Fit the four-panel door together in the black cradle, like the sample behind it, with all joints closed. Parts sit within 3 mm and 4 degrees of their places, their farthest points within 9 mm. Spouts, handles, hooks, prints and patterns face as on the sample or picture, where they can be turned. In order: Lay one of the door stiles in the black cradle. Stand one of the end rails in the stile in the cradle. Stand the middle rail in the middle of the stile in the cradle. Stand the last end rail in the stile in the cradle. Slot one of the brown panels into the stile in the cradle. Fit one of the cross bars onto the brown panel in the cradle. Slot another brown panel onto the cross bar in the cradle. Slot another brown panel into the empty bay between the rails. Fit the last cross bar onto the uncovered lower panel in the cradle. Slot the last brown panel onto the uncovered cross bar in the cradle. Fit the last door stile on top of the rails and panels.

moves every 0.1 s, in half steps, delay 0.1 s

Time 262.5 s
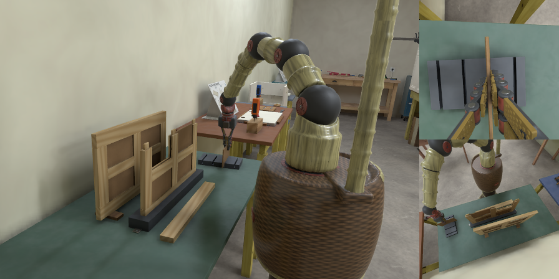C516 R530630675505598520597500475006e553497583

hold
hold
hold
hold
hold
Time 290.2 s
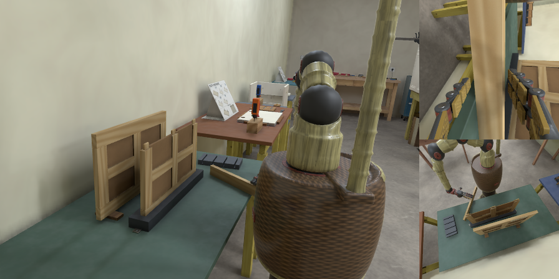C516 R560649578430543442468410472066e603520589

R498488499539498452500
R495488502538498453500
R488488508538500453500
R479488517538500453500
R468490528538500453500
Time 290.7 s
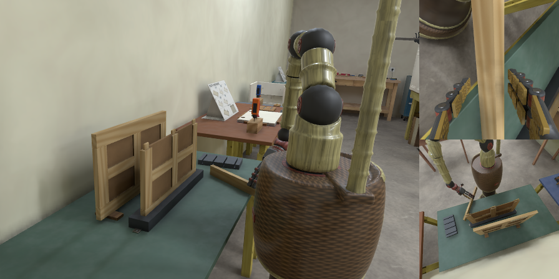C516 R558647580457583465437445446066e587489576

R463492534538500453476
R464494532538500453500
R468494528535500456500
R479494519527500468500
R489496510518500479500
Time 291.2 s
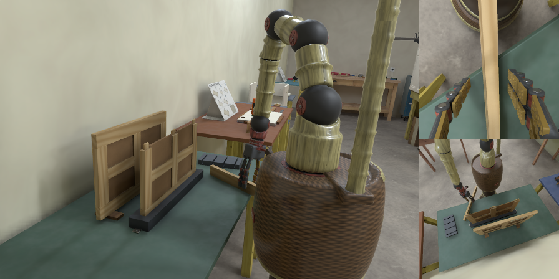C516 R549646587493600494424491436061e561476568

R498496505513500486500
R495498502510500491500
hold
R499498497
hold
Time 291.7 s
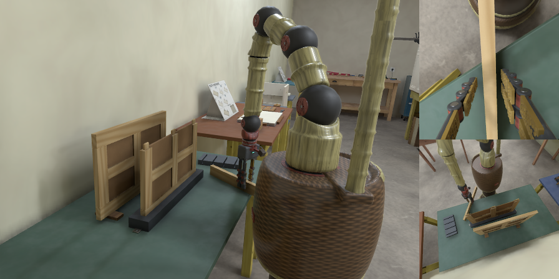C516 R547646588500600501424501435042e555475569

hold
R502498495
R504498491498500499500
R503498493498500499460
R502498496500500500460
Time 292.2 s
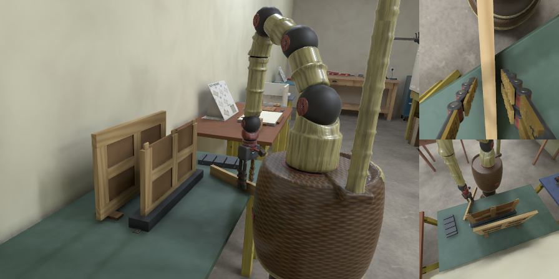C516 R548646587500600500424500435042e555475569

R501498498499500502460
hold
R503496499500500500460
hold
hold
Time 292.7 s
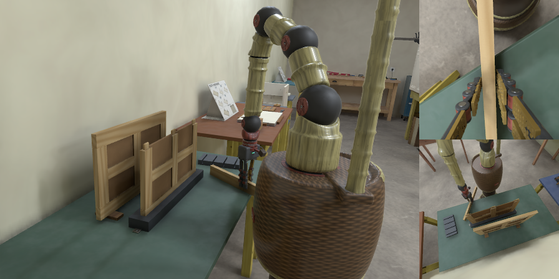C516 R548646587500600500424500435020e555475569

hold
hold
hold
hold
hold
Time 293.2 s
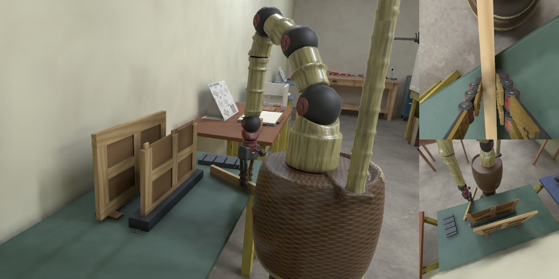C516 R548646587500600500424500435019e555475569

hold
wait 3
R504498500
hold
hold
hold
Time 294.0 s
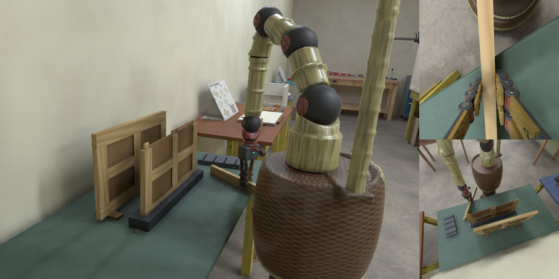C516 R548646587500600500424500435019e555475569

R498476499
R490452502
R468428508503500497500
R448416508508502492500
R432408505509510489500
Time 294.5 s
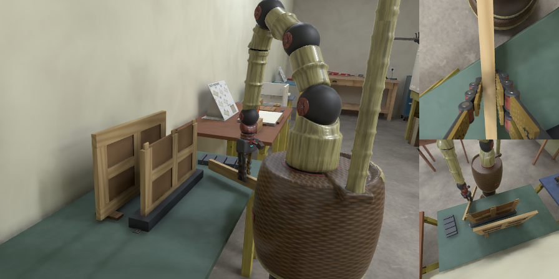C516 R542634589503600502423503436019e552465560

R427408496507522488500
R427412487507530488500
R429414482507534488500
R433416479507536488500
R434416475506536487500
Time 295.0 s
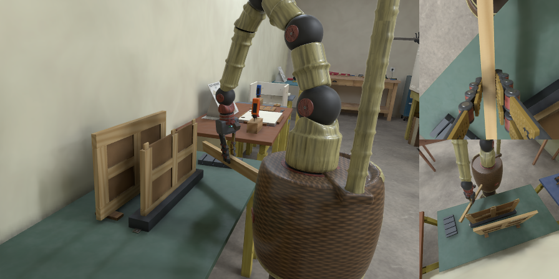C516 R523612586516598507411517458019e544453540

R437420474504536486500
R434422475504536486500
R437426474502536486500
R437426474502536486500
R434426475500536485500
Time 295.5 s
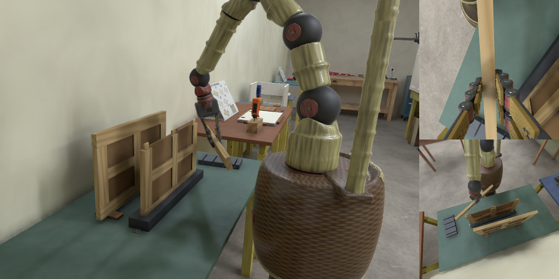C516 R507593579531595503405531490019e538449530

R432424476500536485500
R427426477498536484500
R425426478498536484500
R417428479496534483500
R411434478496532485500
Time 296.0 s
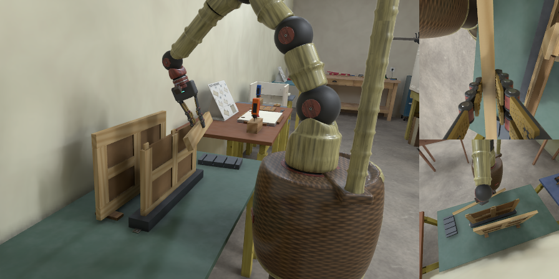C516 R487574573543590491412544519019e528453529

R404444480496524485500
R400458478495514487500
R400478478495506487500
R409496478496502489500
R441518481496500494500
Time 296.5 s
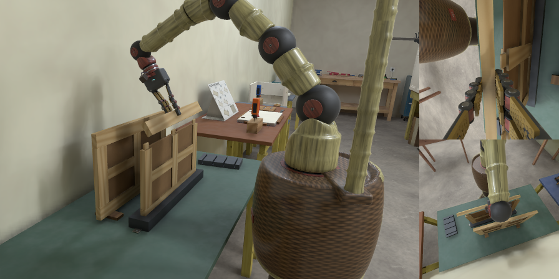C516 R462565568553583482422556528019e510468532

R476528485497500497500
R501520492
hold
hold
hold
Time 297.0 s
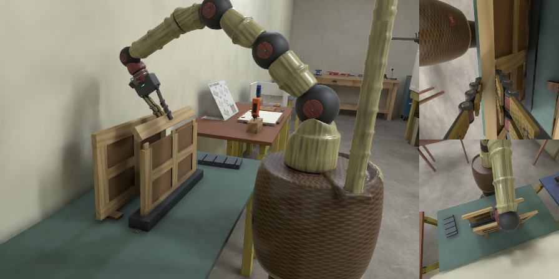C516 R459569566554582481423557527019e507472532

hold
hold
R507504490
R510510483
R509508484
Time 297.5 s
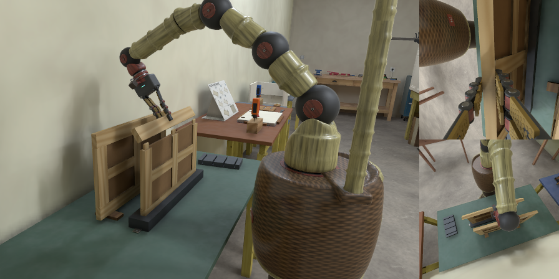C516 R459571565554582481423557527019e506472531

hold
hold
hold
R503496497
R507496494
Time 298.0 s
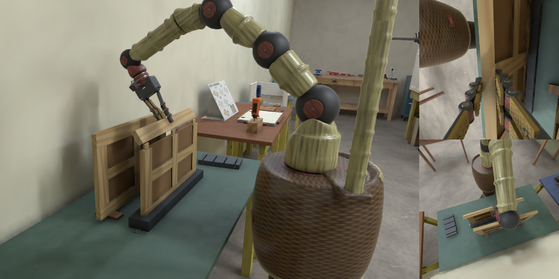C516 R459572564554582481423557527019e506472531

R512496492
R514496493
R514494493501500507500
R511494494505500518500
R511492494507502523500
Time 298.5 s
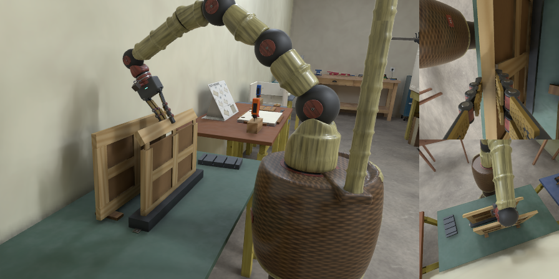C516 R462572563549585482419552528019e511466529

R513492495509502524500
R512492497509500524500
R512494499509500524500
R508494497507500523500
R510494493508500521500
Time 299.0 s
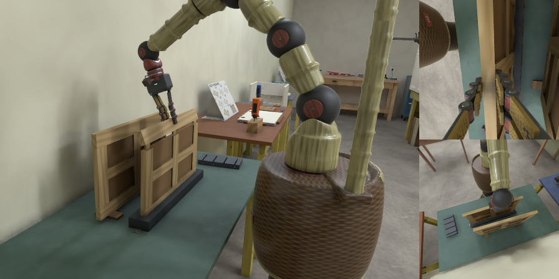C516 R464572563529595489410531532019e523454524

R508494491508500521500
R510494491508500521500
R511494496508500521500
R512496499508500521500
R509496500508500521500
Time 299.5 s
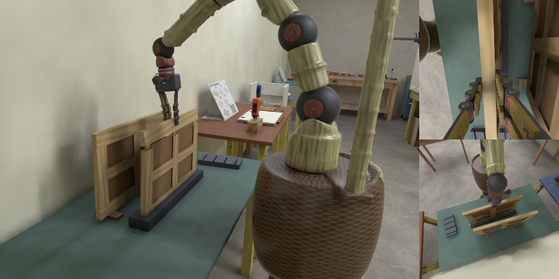C516 R466572561510599496406511533019e534445519

R510498498506500520500
R506500496507500514500
hold
Re492494503
R502498501500500500500
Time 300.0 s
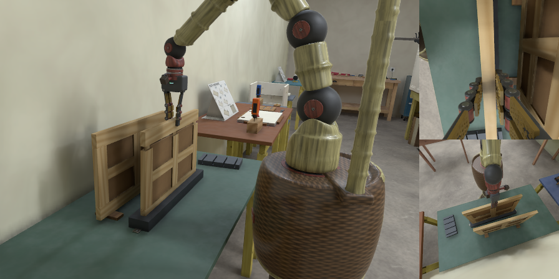C516 R467572561500600500406500533019e540442516

hold
R504498500
hold
hold
R501500503
hold
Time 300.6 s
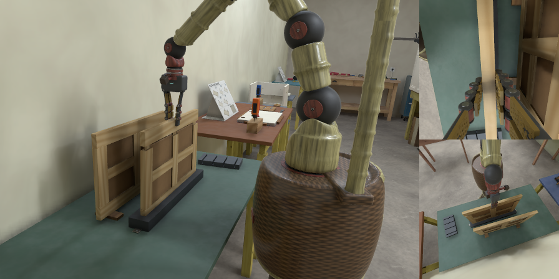C516 R467572561499600500406499533019e540442516

R502502505
R503504503
R503506499
R503508499
R504508502
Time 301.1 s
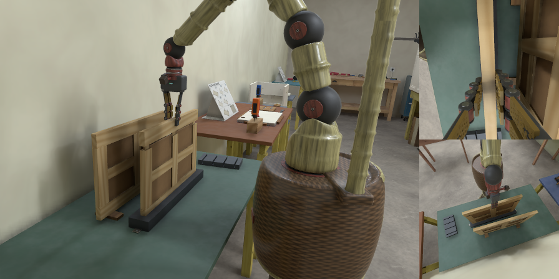C516 R466572561499600500406499533019e539442516

R505512502
R504516500
R504520500
R504522500
R506526501
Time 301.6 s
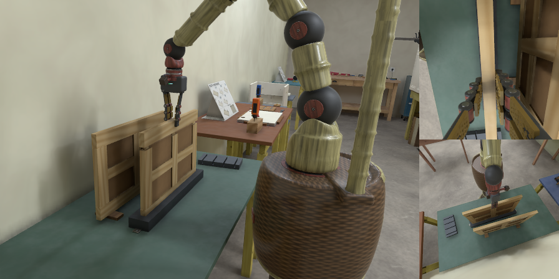C516 R466572561499600501406499533019e539442516

R508530501496500498500
R509532500
R508536497495500498500
R502496501498500499500
hold
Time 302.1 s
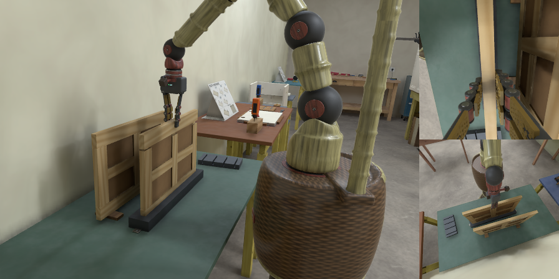C516 R466573561500600501406499533019e538443517

hold
hold
hold
hold
hold
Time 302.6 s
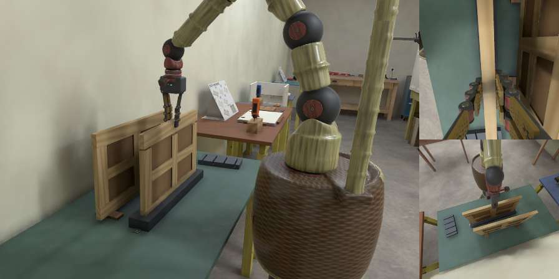C516 R466573562500600501406499533019e539442516

hold
R503496499
R503496497498500499500
R502494495
R501494494
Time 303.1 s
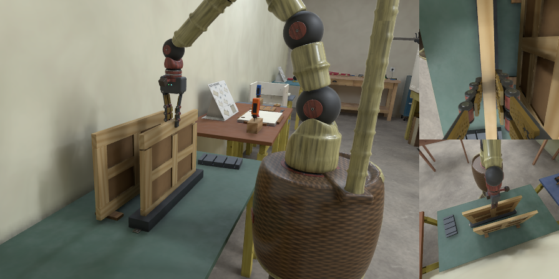C516 R466573562500600501406500534019e539443516

R501496492
R501498492497500501500
R502502495495500502500
R504504500
R505506502
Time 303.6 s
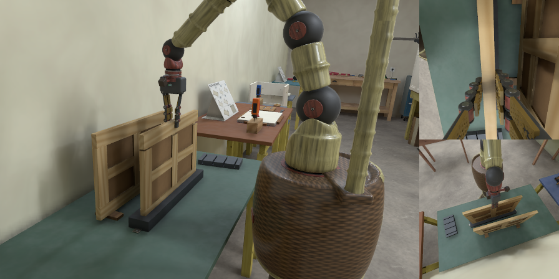C516 R466574561500600499406500533019e538443517

R504506500497500501500
R505512498
R505516498498500499500
R503518497
R505516498
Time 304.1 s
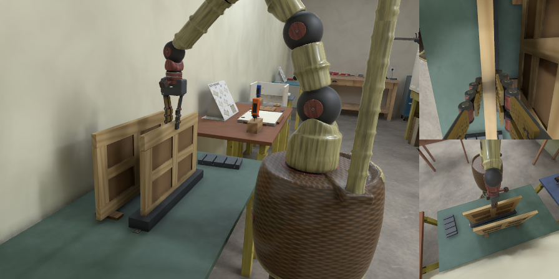C516 R466575561500600498406500533020e537444518

R508518497
hold
hold
R506518496497500497500
hold
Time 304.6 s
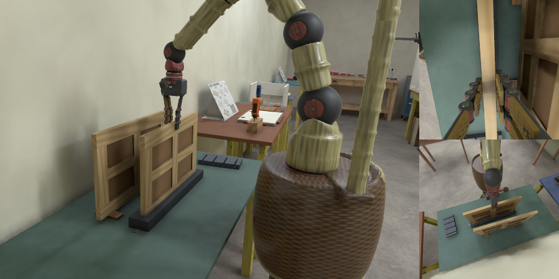C516 R466575561499600499406500533019e537444518

hold
hold
R503496499500500500500
hold
hold
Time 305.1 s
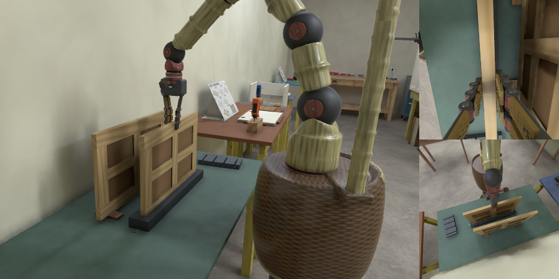C516 R466575561500600498406500533019e537444518

hold
hold
R503494497
hold
hold
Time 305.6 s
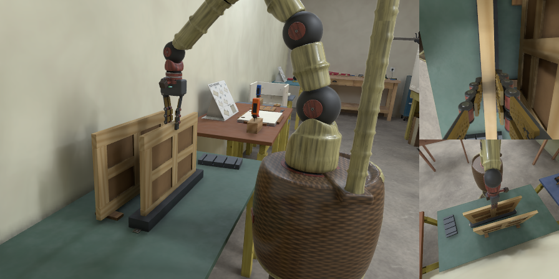C516 R466575561500600498406500533019e538443518

hold
R501496498500500500517
hold
hold
R503496497
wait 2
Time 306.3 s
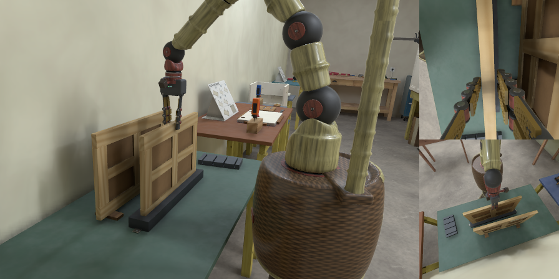C516 R466575561500600498406500533036e538443518

hold
hold
R505488498498500499500
R508476497498500499506
R508460497
R506446496
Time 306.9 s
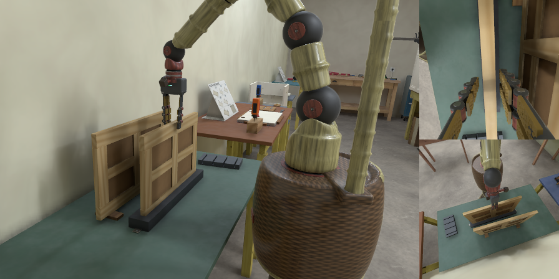C516 R467573561500600497406501533036e540442517

R503428499
R501416498
R502404501503500499500
R502400501
R502412501
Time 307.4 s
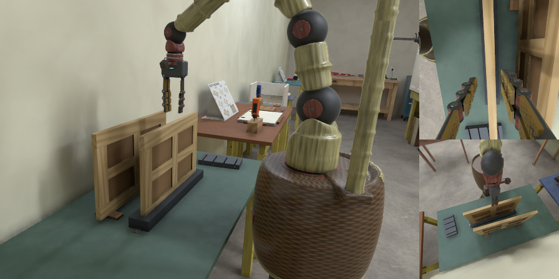C516 R467553562500600499406500533042e548437511

R503434499
R503464499
R501486498
hold
hold
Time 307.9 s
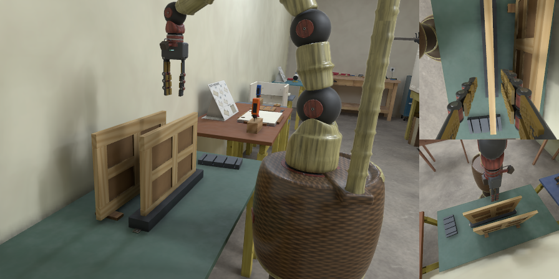C516 R467542562500600499406501533042e550436510

hold
hold
hold
hold
hold
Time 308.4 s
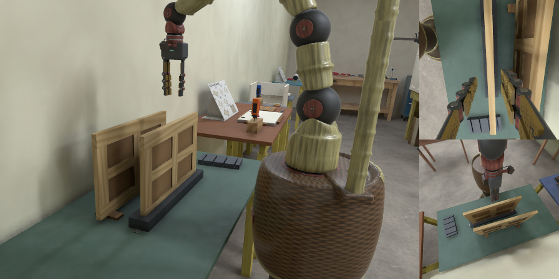C516 R467542562500600499406501533042e550436510

hold
hold
hold
hold
hold
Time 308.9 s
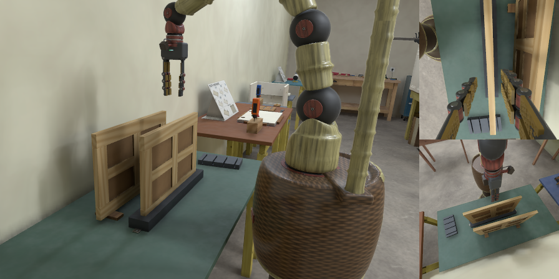C516 R467542562500600499406501533042e550436510

hold
hold
hold
hold
hold
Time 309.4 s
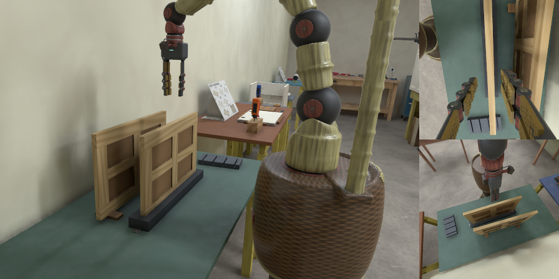C516 R467542562500600499406501533042e550436510

done
